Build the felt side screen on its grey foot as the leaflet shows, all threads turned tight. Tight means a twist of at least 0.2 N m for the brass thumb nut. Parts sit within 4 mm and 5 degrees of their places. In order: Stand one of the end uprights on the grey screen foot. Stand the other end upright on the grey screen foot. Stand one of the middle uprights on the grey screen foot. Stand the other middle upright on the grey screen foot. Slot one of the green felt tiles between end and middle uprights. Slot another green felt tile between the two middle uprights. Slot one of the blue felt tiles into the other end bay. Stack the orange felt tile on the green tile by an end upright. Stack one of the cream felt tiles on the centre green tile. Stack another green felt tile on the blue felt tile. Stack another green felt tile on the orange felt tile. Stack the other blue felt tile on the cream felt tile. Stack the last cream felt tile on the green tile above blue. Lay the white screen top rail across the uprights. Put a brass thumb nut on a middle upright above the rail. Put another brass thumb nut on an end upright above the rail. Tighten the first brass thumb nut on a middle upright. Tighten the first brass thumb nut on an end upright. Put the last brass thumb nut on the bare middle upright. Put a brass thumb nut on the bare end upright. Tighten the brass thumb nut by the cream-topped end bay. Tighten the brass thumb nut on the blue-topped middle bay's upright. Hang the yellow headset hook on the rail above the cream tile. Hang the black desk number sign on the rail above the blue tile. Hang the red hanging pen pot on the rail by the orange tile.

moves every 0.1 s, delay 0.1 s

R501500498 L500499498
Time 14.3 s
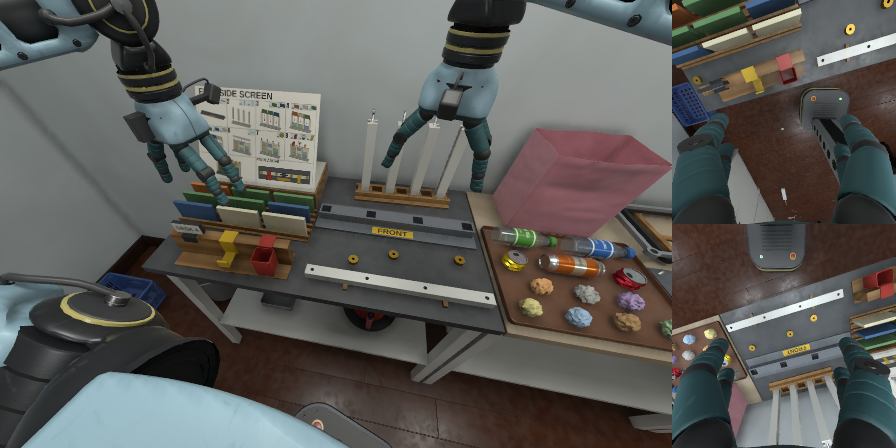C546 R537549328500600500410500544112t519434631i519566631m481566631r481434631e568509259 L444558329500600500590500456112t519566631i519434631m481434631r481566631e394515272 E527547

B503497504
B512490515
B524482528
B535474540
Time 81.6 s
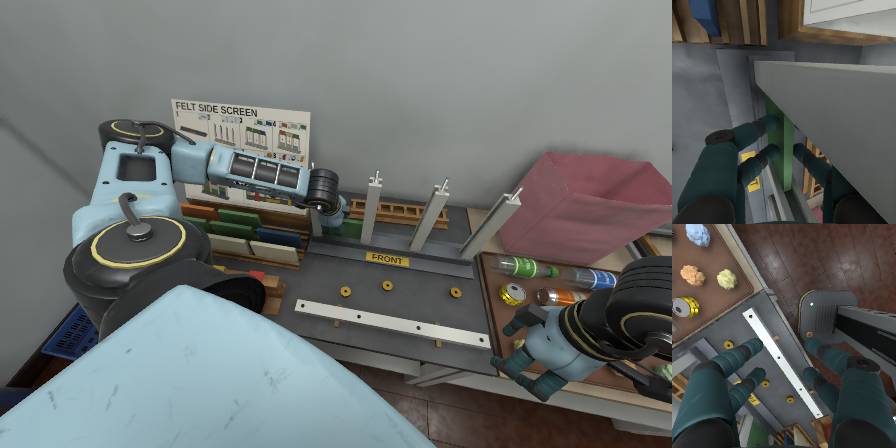C552 R572604266500600500437500423043t518471631i519529631m481529631r481471631e618547205 L500634356514592536516462591019t518519631i519484630m481484630r481519631e421557327 E541552

Lt500501500r500501500
hold
hold
L500493499
L499486498499500500500
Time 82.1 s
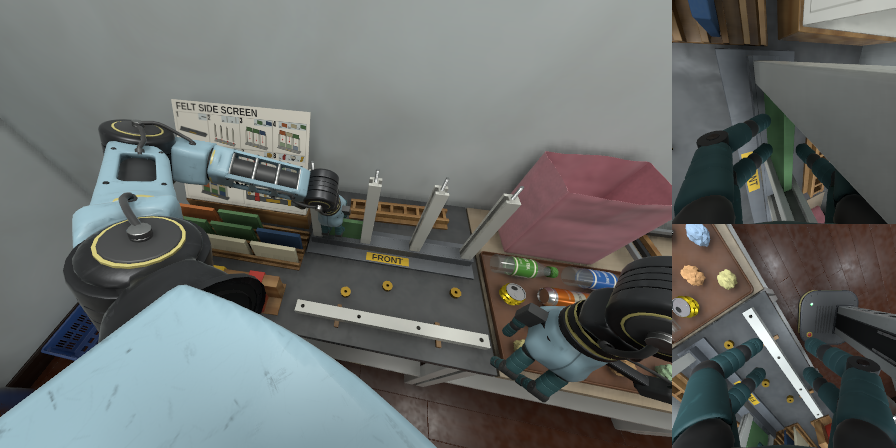C552 R572604266500600500437500423043t518471631i519529631m481529631r481471631e618547205 L500634356514592536516462591027t518522631i519479631m481479631r481521631e421557327 E541552

L498477490496500501500t500496499i500505499m500505499r500495499
L497473479492500503500t500498500i500502500m500501500r500498500
L496477465487499505500t500497499i500504499m500504499r500496499
L493485455483499507500t500501501i500499501m500499501r500501501
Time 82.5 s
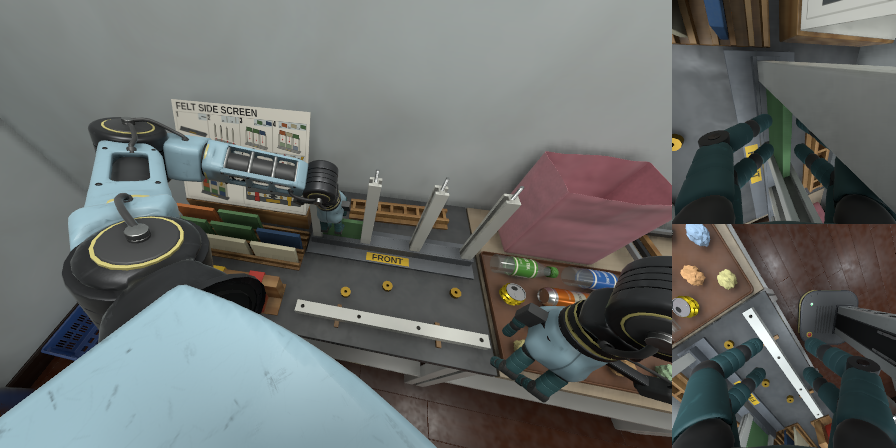C552 R572604266500600500437500423043t518471631i519529631m481529631r481471631e618547205 L500627352513594531517467593022t518519631i519481630m481481630r481519630e419555326 E541552

L485492451480499509500t500500501i500499501
L475495454479499509500
L460497470483499507500
L446499486488499505500
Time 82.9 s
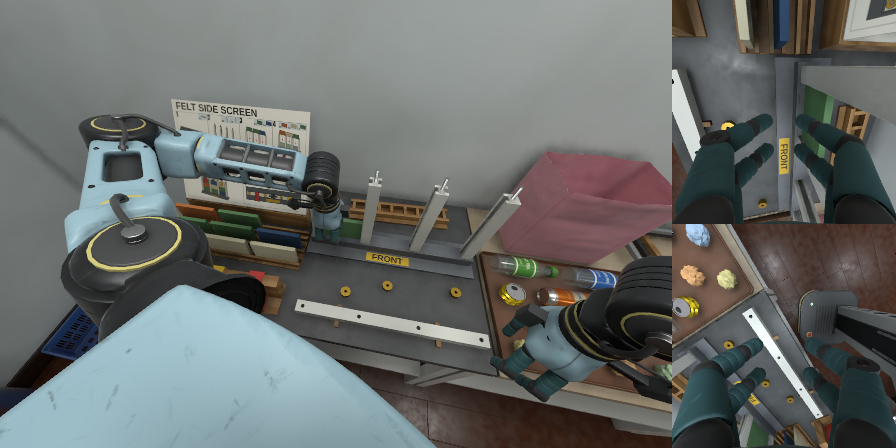C552 R572604266500600500437500423043t518471631i519529631m481529631r481471631e618547205 L494624337504599511517489598023t518519632i519480631m481481631r481520631e416553324 E541552

L436501500493499503500
L432502507495500502500
L432502513
L433503516498500501500
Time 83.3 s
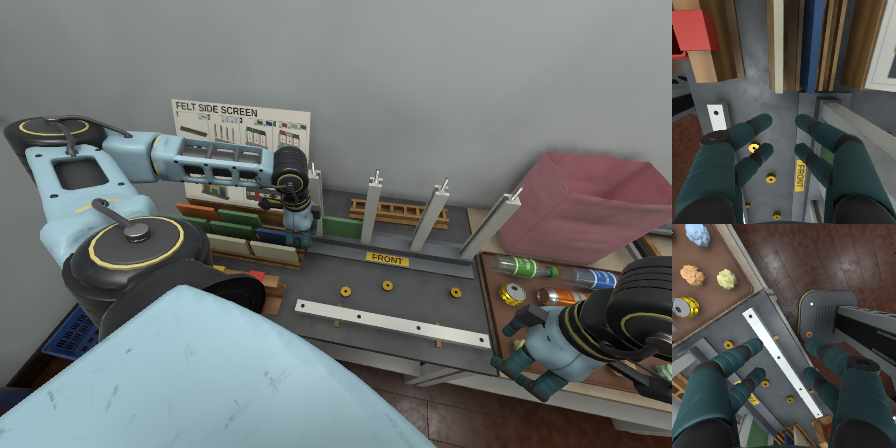C552 R572604266500600500437500423043t518471631i519529631m481529631r481471631e618547205 L474625337501600502517498599023t518519632i519480631m481480631r481520631e403547310 E541552

L434504519e478488460
L435505521499500501500
L435505523
L436505524
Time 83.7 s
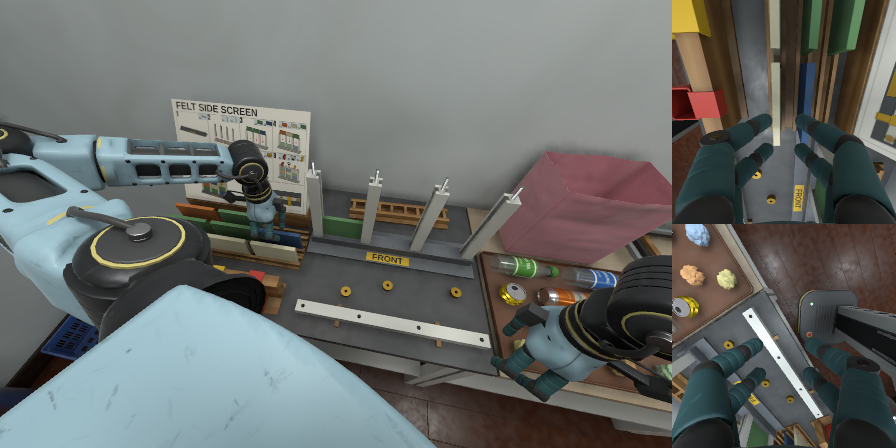C552 R572604266500600500437500423043t518471631i519529631m481529631r481471631e618547205 L452626343501600500517500599023t518519632i519480631m481480631r481520631e396542297 E541552

L436505525
L437506525e495498487
L440506523e497500492
L445505521501499501500e498503496
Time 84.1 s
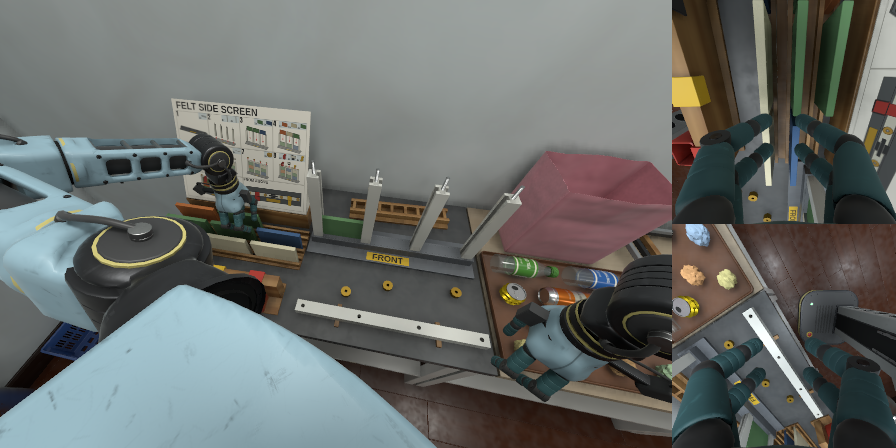C552 R572604266500600500437500423043t518471631i519529631m481529631r481471631e618547205 L431628351501600500517500599023t518519632i519480631m481480631r481520631e394541292 E541552

L457503516
L470502511
L484502506
L493502502
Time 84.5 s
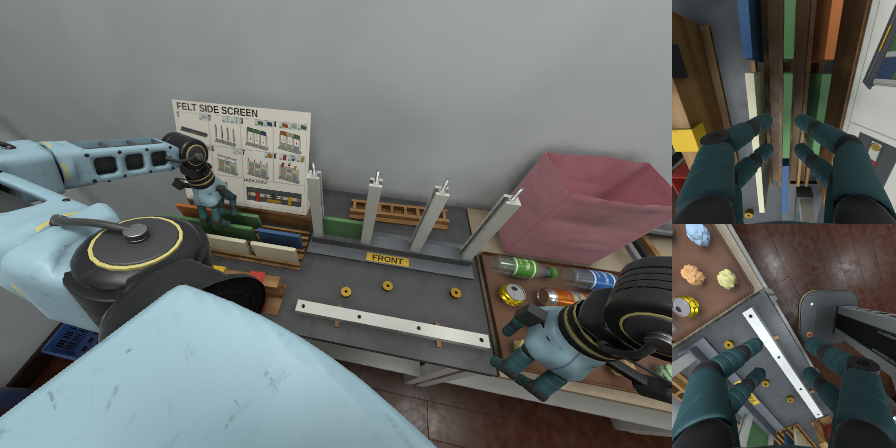C552 R573604266500600500437500423043t518471631i519529631m481529631r481471631e618547205 L417630357501600500516500599023t518519632i519480631m481480631r481520631e394542292 E541552

hold
hold
hold
L500504499
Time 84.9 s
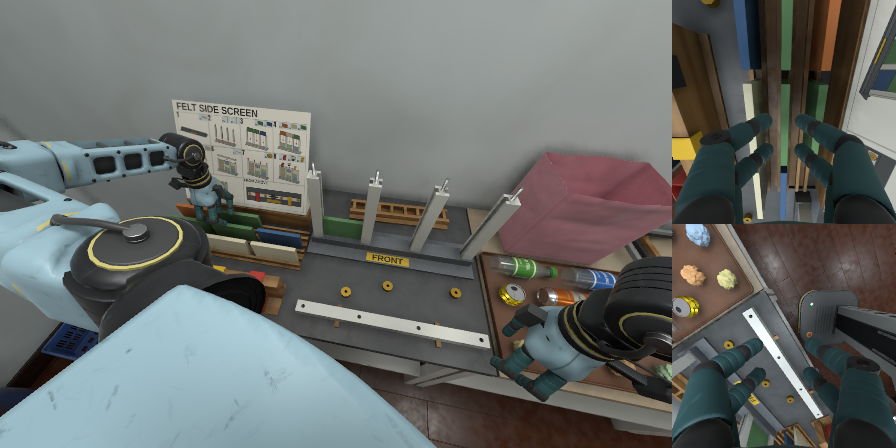C552 R573604266500600500437500423043t518471631i519529631m481529631r481471631e618547205 L416631357500600500516500599023t518519632i519480631m481480631r481520631e394542292 E541552

L500508499
L499515500
L499519500t500498499i500502499m500501499r500498499
L500522500t500495498i500507498m500507498r500493498
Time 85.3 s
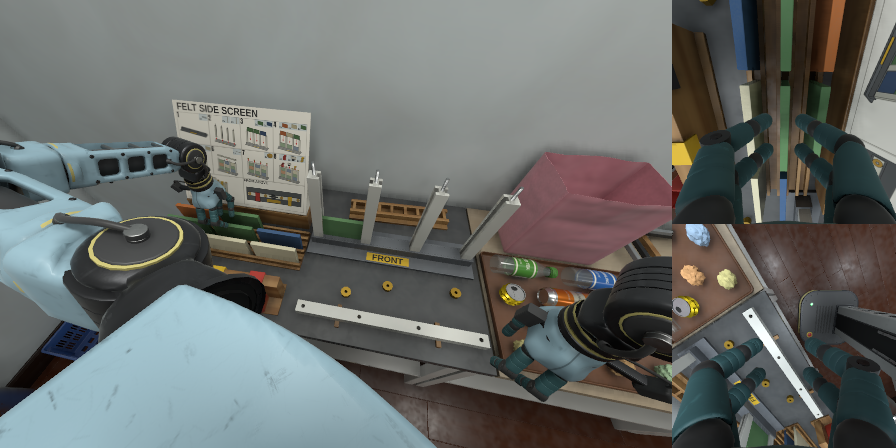C552 R573604266500600500437500423043t518471631i519529631m481529631r481471631e618547205 L416635358500600500516500599023t518519631i519480631m481480631r481520631e395543294 E541552

L500521499t500494500i500505500m500505500r500495500
L500518499r500496500
L500513498t500497501i500503501m500503501r500497501
L500508499t500497500i500504500m500504500r500496500
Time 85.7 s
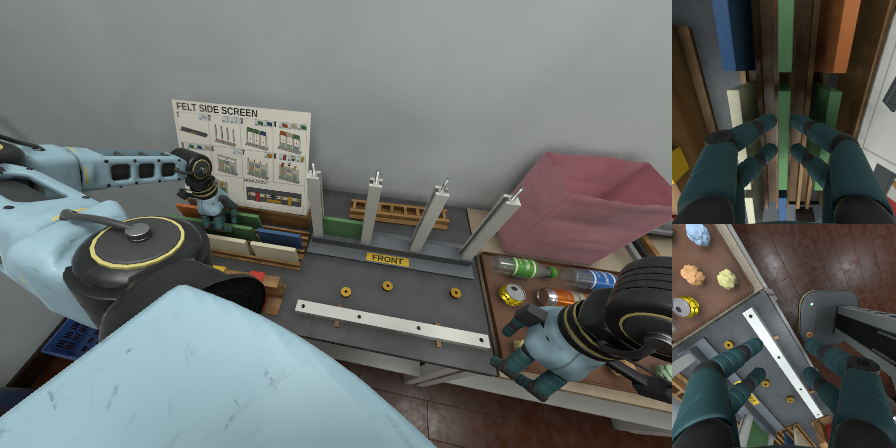C552 R573604266500600500437500423043t518471631i519529631m481529631r481471631e618547205 L416642358500600500516500599012t518513631i519485631m481485631r481515631e396544297 E541552

Lt500497499i500503499m500503499r500497499
Lt500494498i500507497m500507497r500493497
Lt500491496i500511495m500511495r500489495
Li500512495m500512495
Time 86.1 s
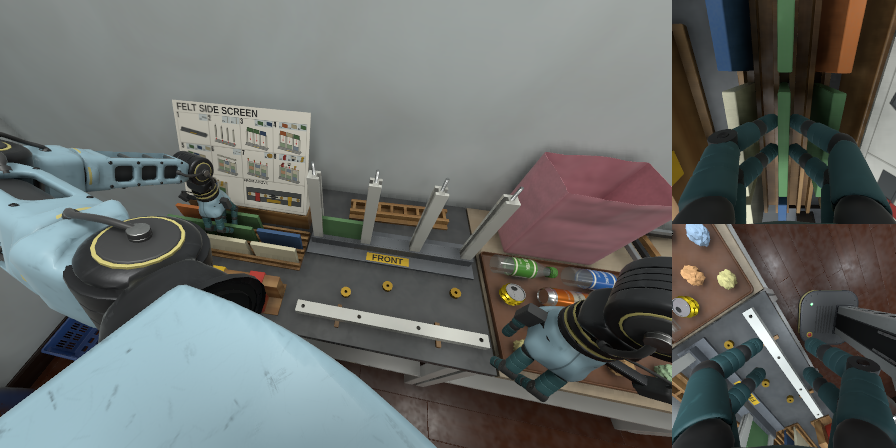C552 R573604266500600500437500423043t518471631i519529631m481529631r481471631e618547205 L416643358500600500516500599007t518511631i519488630m481488630r481511630e396544298 E541552

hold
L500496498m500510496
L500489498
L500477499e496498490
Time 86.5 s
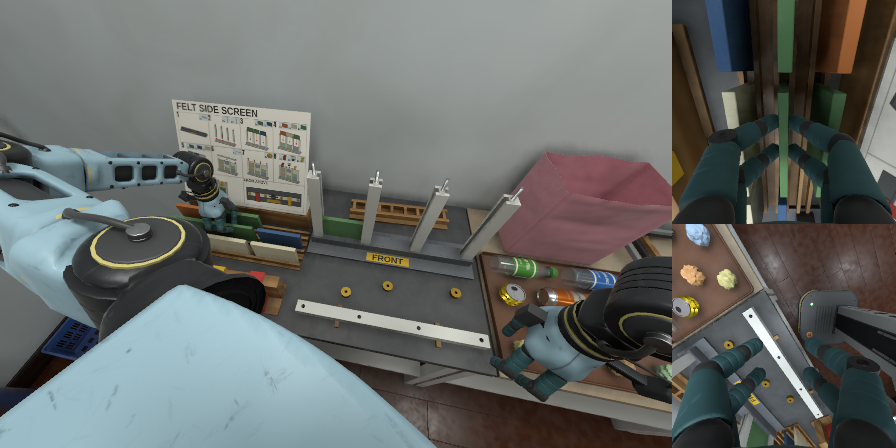C552 R573604266500600500437500423043t518471631i519529631m481529631r481471631e618547205 L416642357500600500516500599005t518510630i519489630m481489630r481511630e396544297 E541552

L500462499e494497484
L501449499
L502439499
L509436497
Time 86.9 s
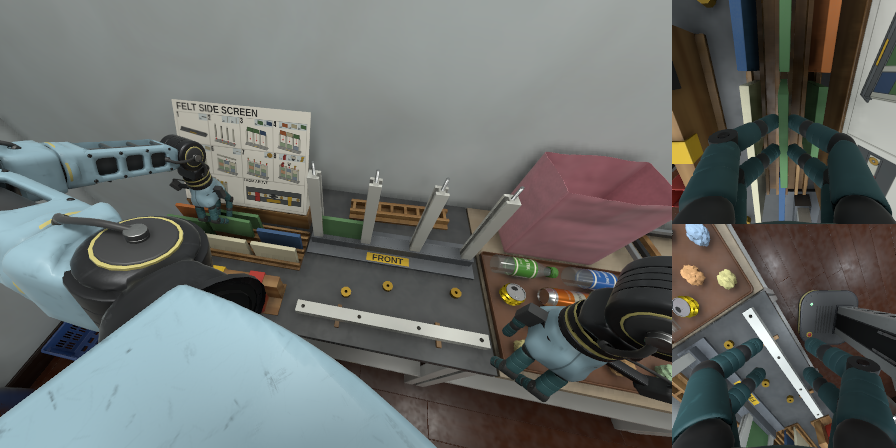C552 R573604266500600500437500423043t518471631i519529631m481529631r481471631e618547205 L416627358500600501516499599005t518510630i519489630m481493628r481507628e394541291 E541552

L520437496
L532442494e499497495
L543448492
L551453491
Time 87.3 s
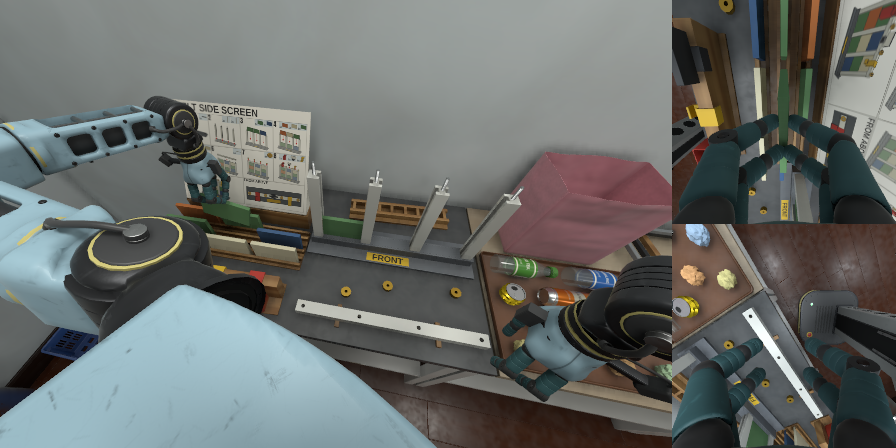C552 R573604266500600500437500423043t518471631i519529631m481529631r481471631e618547205 L424608357500600501516499599005t518510630i519488630m481494628r481506628e393539288 E541552

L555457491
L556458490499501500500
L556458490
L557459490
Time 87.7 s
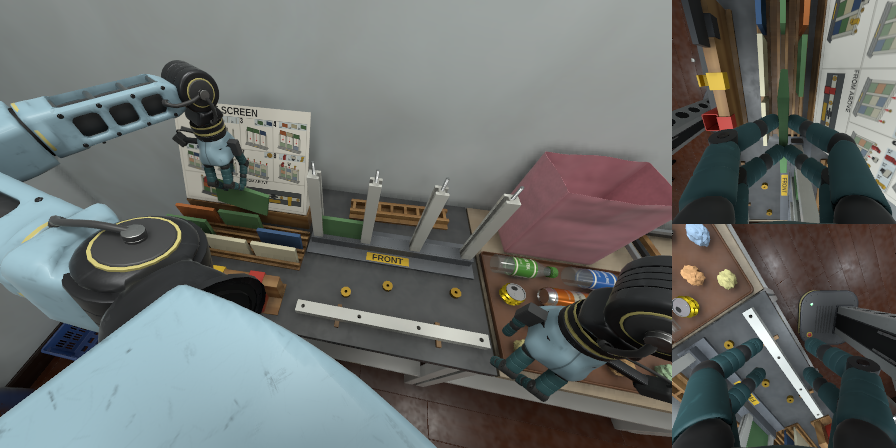C552 R572604266500600500437500423043t518471631i519529631m481529631r481471631e618547205 L442594354499600500517500599005t518510630i519488630m481494628r481506628e395540294 E541552

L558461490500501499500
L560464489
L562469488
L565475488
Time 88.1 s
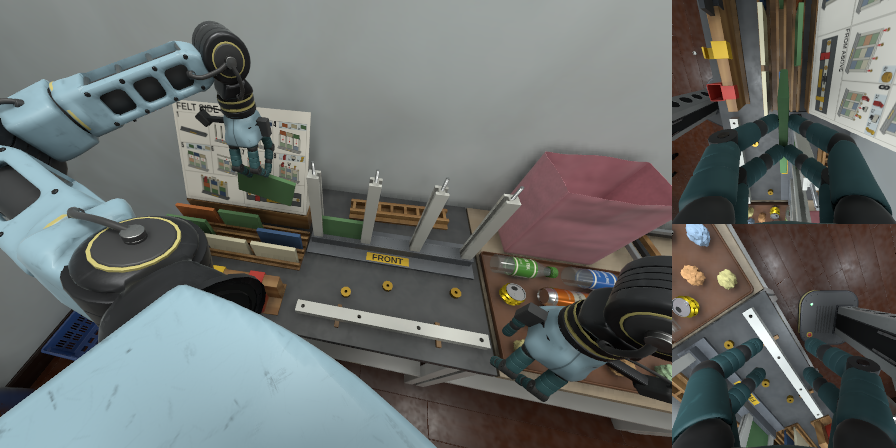C552 R572604266500600500437500423043t518471631i519529631m481529631r481471631e618547205 L462582352499600501517499598005t518510630i519488630m481494628r481506628e401542307 E541552

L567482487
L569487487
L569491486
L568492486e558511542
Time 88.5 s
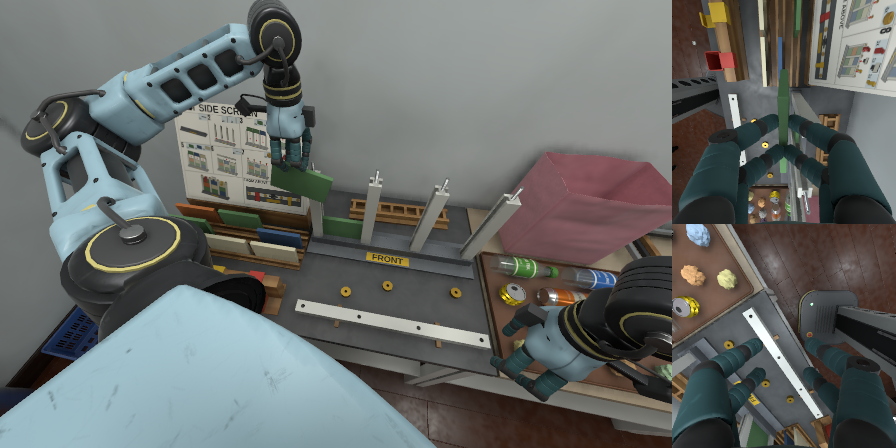C552 R572604266500600500437500423043t518471631i519529631m481529631r481471631e618547205 L484577348499600500518500598005t518510630i519488630m481494628r481506628e417548324 E541552

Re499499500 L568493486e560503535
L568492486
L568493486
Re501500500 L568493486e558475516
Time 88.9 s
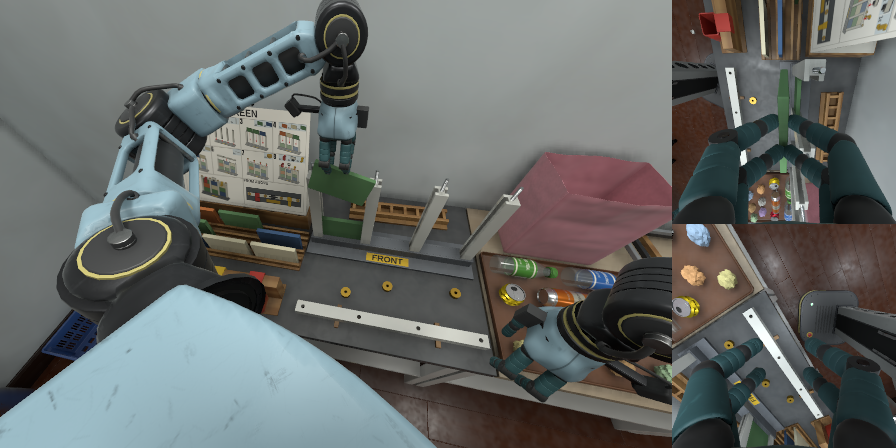C552 R572605266500600500437500423043t518471631i519529631m481529631r481471631e618547205 L506575345499600500518500598005t518510630i519488630m481494628r481506628e437550336 E541552

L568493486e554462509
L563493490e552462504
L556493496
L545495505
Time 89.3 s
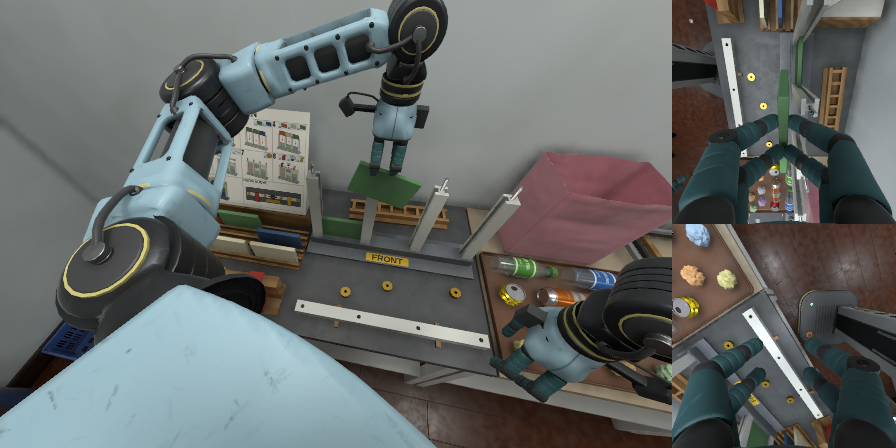C552 R572604266500600500437500423043t518471631i519529631m481529631r481471631e618547205 L528573342499600500518500598005t518510630i519488630m481494628r481506628e455539338 E541552

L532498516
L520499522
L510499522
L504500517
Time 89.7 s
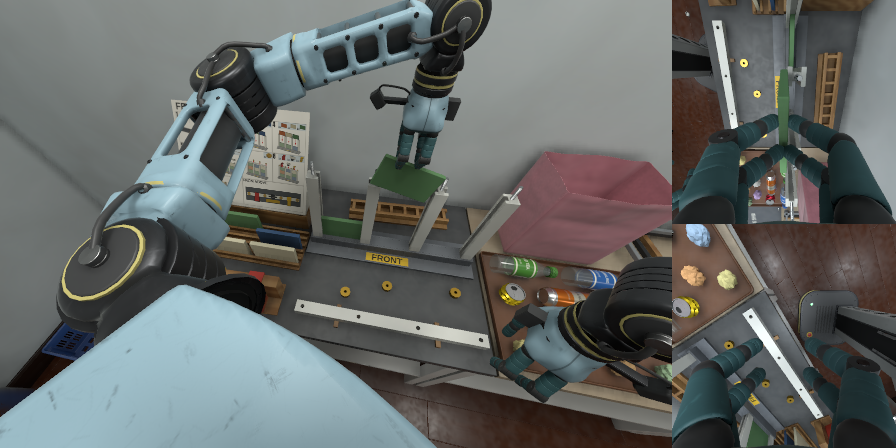C552 R572604266500600500437500423043t518471631i519529631m481529631r481471631e617548205 L537572348499600500518500598005t518510630i519488630m481494628r481506628e464537338 E541552

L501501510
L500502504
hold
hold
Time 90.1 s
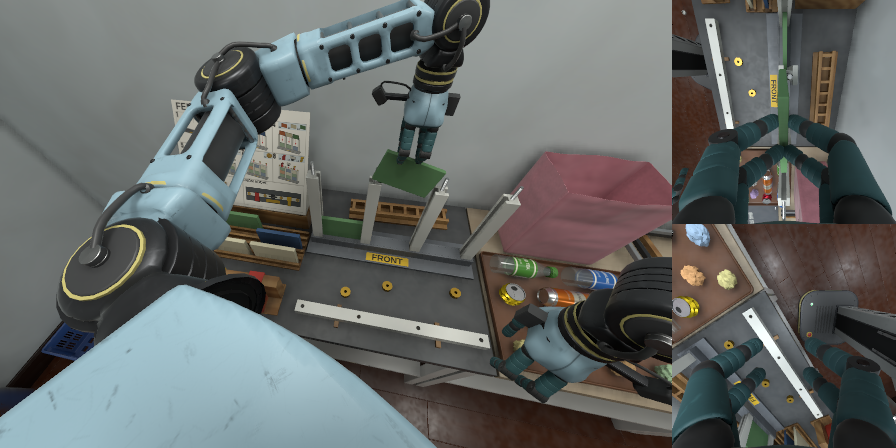C552 R572604266500600500437500423043t518471631i519529631m481529631r481471631e618548205 L537573350500600500518500598005t518510630i519488630m481494628r481506628e464538338 E541552

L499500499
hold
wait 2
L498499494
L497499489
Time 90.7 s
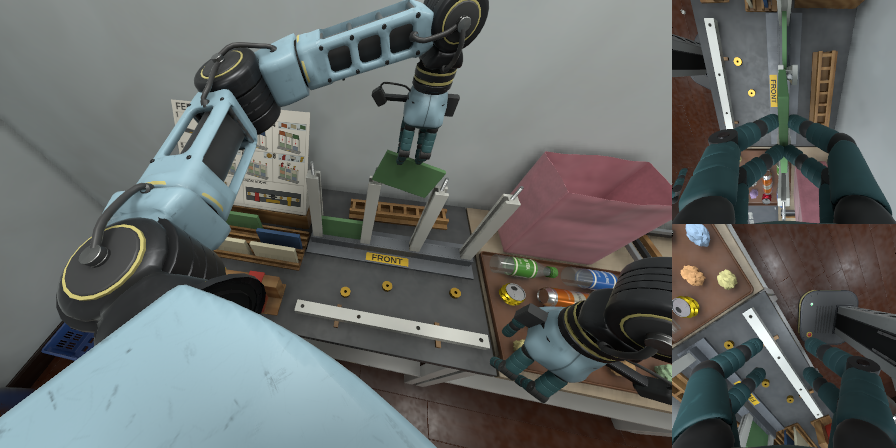C552 R572604266500600500437500423043t518471631i519529631m481529631r481471631e618548205 L537573350500600500518500598005t518510630i519488630m481494628r481506628e464538338 E541552

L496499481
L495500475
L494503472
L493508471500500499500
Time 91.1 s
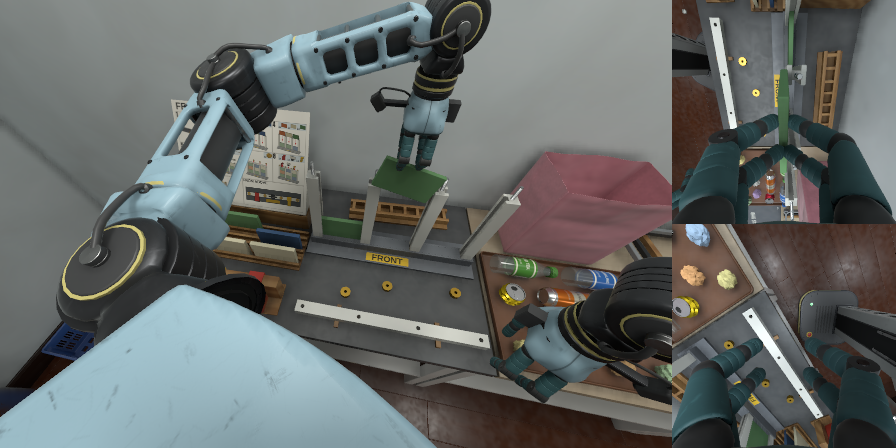C552 R572604266500600500437500423043t518471631i519529631m481529631r481471631e618548205 L536573343500600501518499598005t518510630i519488630m481494628r481506628e462538338 E541552

L493518471500501498500
L492529472499501496500
L492538474499501495500
L492544477499501494500
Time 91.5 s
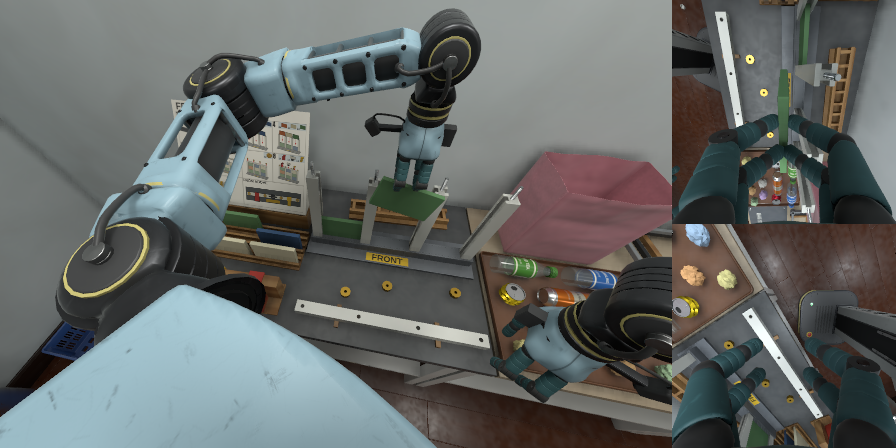C552 R572604266500600500437500423043t518471631i519529631m481529631r481471631e618548205 L534581334504600501518498598005t518510630i519488630m481494628r481506628e457542339 E541552

L493548481499501494500
L495551485499500494500e482519500
L496552490499500493500
L497552495499500493500
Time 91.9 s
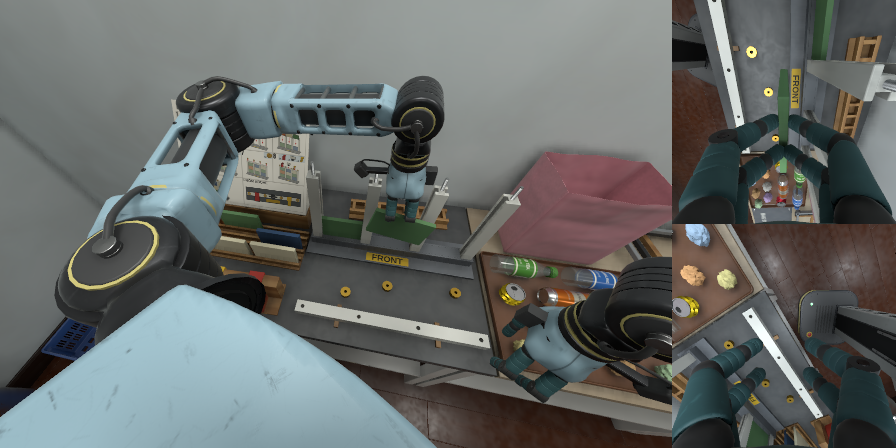C552 R572604266500600500437500423043t518471631i519529631m481529631r481471631e618548205 L533598329511599500519498598005t518510630i519488630m481494628r481506628e451549339 E541552

L497553498499500493500
L498553499499500493500
L498553499499500493500
L498553499499500493500
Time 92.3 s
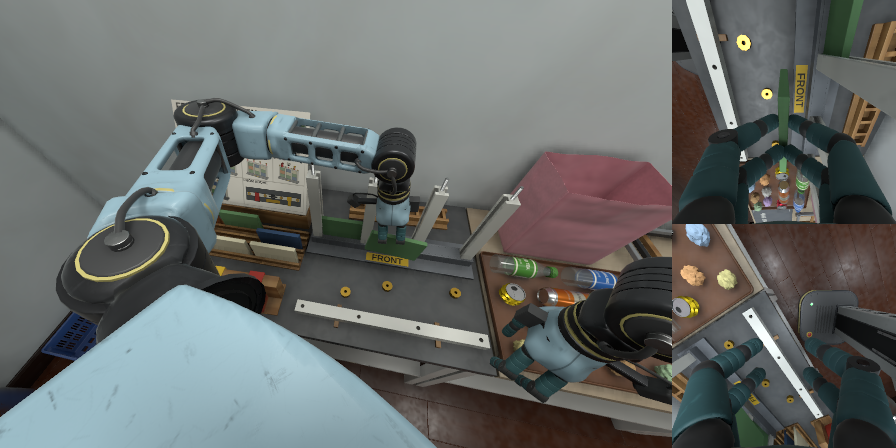C552 R572604266500600500437500423043t518471631i519529631m481529631r481471631e618548205 L533616329518598499518498598005t518510630i519488630m481494628r481506628e447556338 E541552

L498552500499500493500
L498550500499500493500
L498541500499500494500e496512497
L498531500e498509498
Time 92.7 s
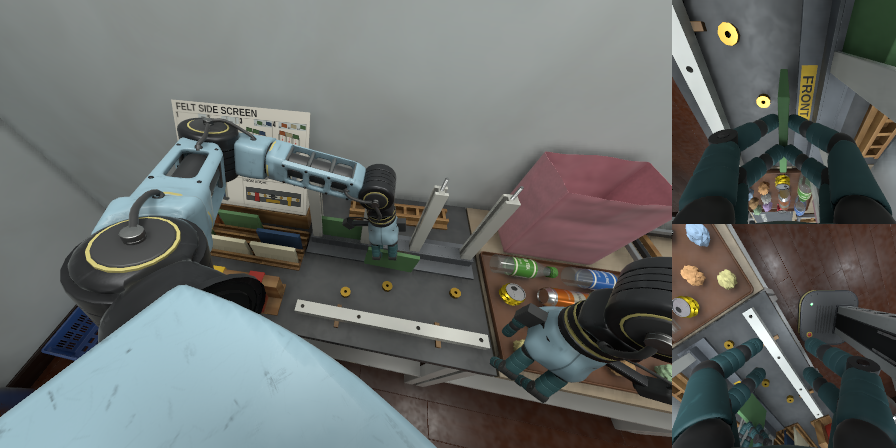C552 R572604266500600500437500423043t518471631i519529631m481529631r481471631e618548205 L532633329526597497518498598005t518510630i519488630m481494628r481506628e444562336 E541552

L499519500
L499510499
L500504499t500494498i500511495
L500502499
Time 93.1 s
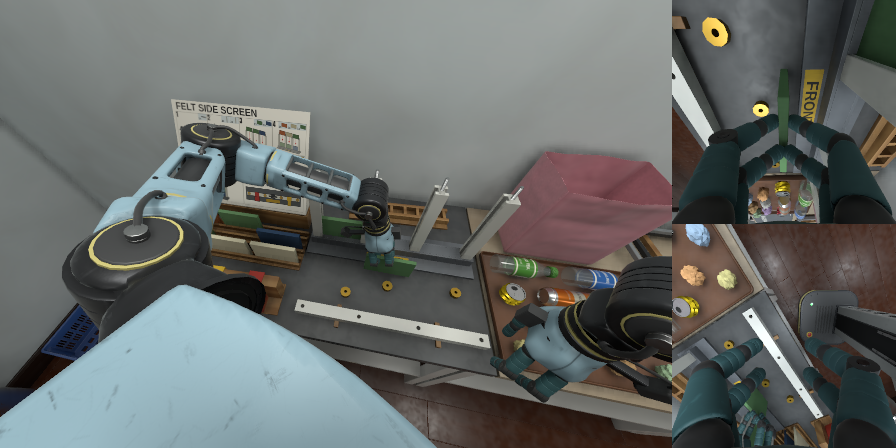C552 R572604266500600500437500423043t518471631i519529631m481529631r481471631e618547205 L532638329527596497518498598005t518510630i519488630m481494628r481506628e444563336 E541552

hold
hold
hold
L499502499500500499500
L499505499
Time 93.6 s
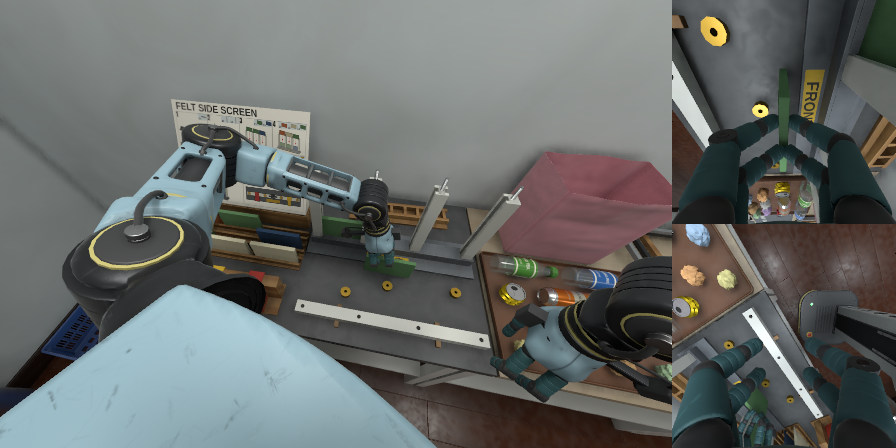C552 R572604266500600500437500423043t518471631i519529631m481529631r481471631e618547205 L532638329527596497518498598006t518511630i519489630m481494628r481506628e444564336 E541552

L499507500
L499508500499500500500
L499508499
L499507499499499499500t500495498i500508496m500504498r500496498
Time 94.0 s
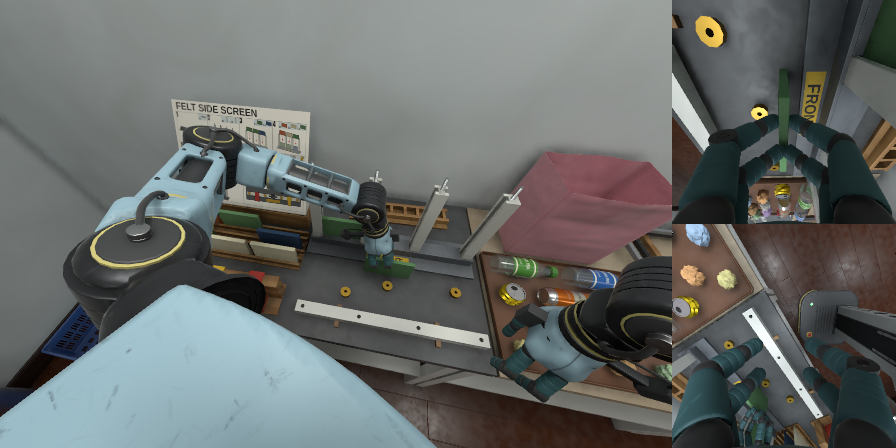C552 R572604266500600500437500423043t518471631i519529631m481529631r481471631e618547205 L532641329528596496518498598006t518511630i519489630m481494628r481506628e444565336 E541552

L500505499t500498500i500503499m500501500r500499500
Lt500501500i500499500m500499500r500501500
L500501499500500500500t500503500i500497500m500497500r500503500
Lt500505500i500495500m500495500r500505500
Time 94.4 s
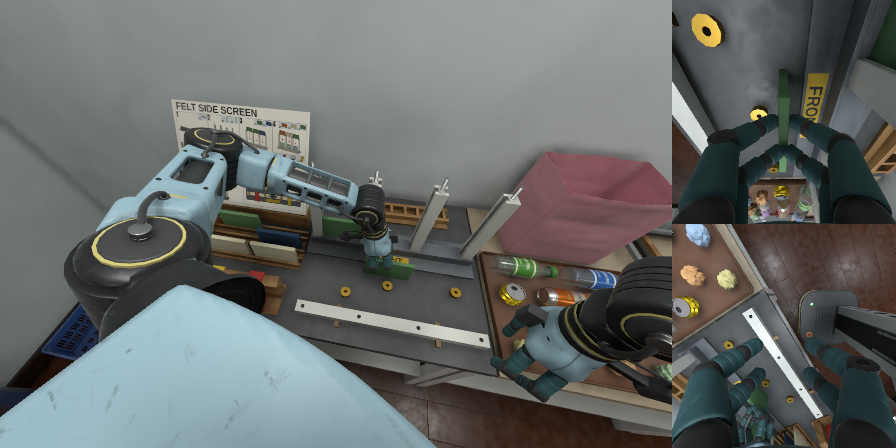C552 R572604266500600500437500423043t518471631i519529631m481529631r481471631e618547205 L532642329529596496517499598009t518512631i519487630m481493628r481508628e444565336 E541552

Lt500510500i500491500m500490501r500510501
Lt500508500m500489502r500510502
L499499499t500505500i500496500m500490502r500509502
Li500499501m500494502
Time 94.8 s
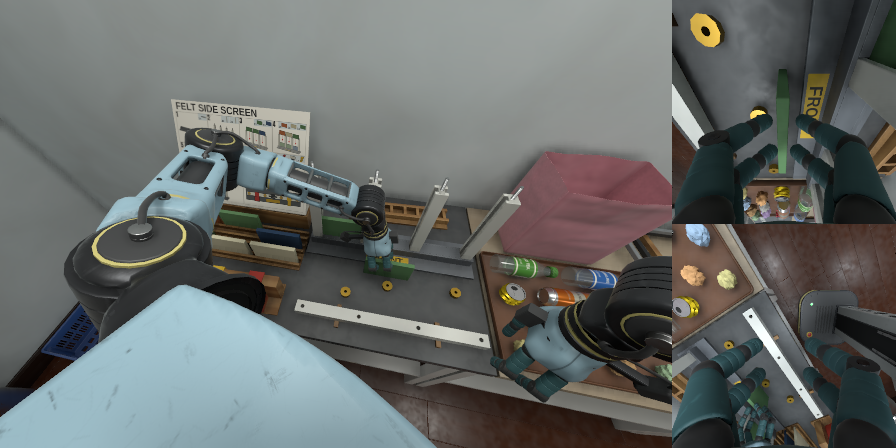C552 R572604266500600500437500423043t518471631i519529631m481529631r481471631e618547205 L532642329528596496518499598026t518521631i519479630m481483630r481517630e444565336 E541552

hold
Lr500502501
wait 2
L500500499500500502500
L501501498501500505500
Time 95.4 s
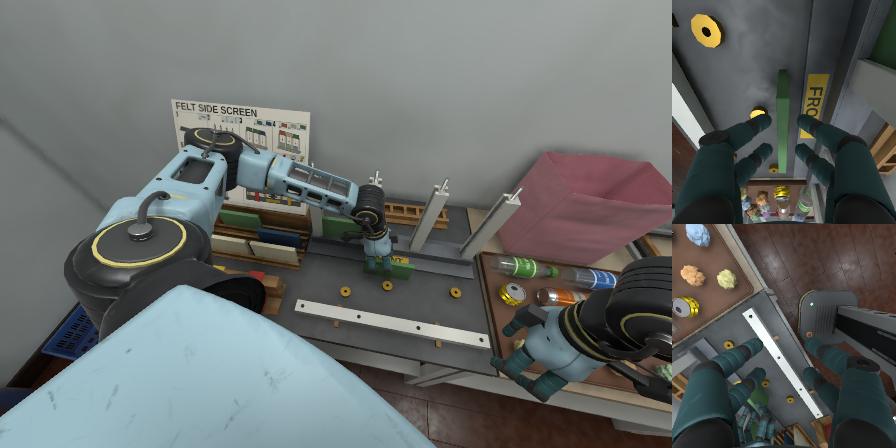C552 R572604266500600500437500423043t518471631i519529631m481529631r481471631e618547205 L532642329528596496518499598025t518521631i519479631m481479631r481521631e444565336 E541552

L502503498502500510500
L503505498502500514500
L504506498503500517500
L504506498503500517500i500501500
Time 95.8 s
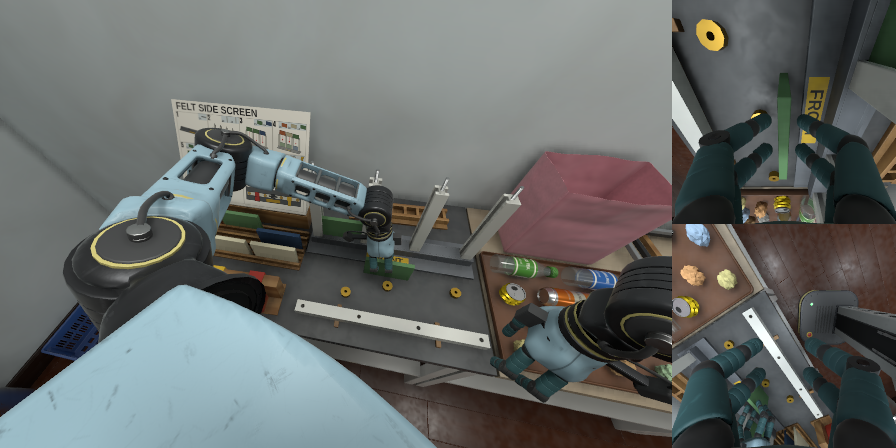C552 R572604266500600500437500423043t518471631i519529631m481529631r481471631e618547205 L533644329517598497518500598025t518521631i519479631m481479631r481521631e452566337 E541552

L503505498503500514500t500497499i500506498m500506498r500494498
L502503498502500510500t500498500i500502500m500502500r500498500
L501501498501500506500t500498500i500505499m500505499r500495499
Lt500502501i500499501m500498501r500501501
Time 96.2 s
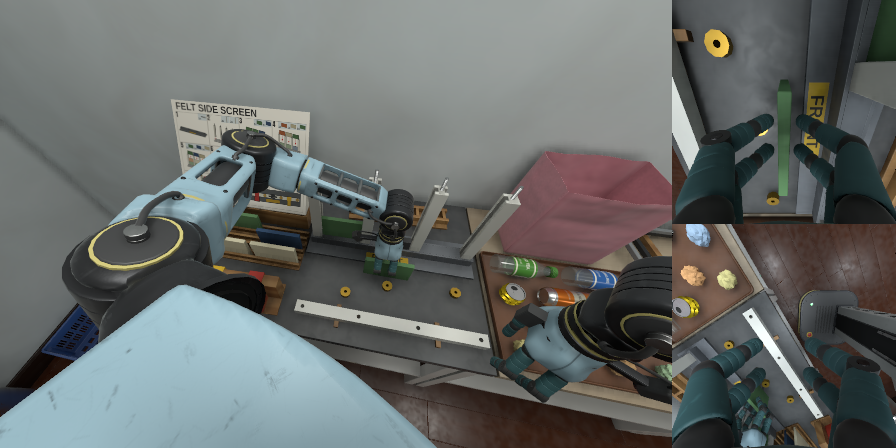C552 R572604266500600500437500423043t518471631i519529631m481529631r481471631e617547205 L533646328502600500518500598020t518519630i519482631m481482630r481518630e460567337 E541552

L499500499t500500501m500499501
Lt500496501i500504501m500503501r500497501
Lt500495500i500505500r500496500
Lt500494500m500505500r500495500
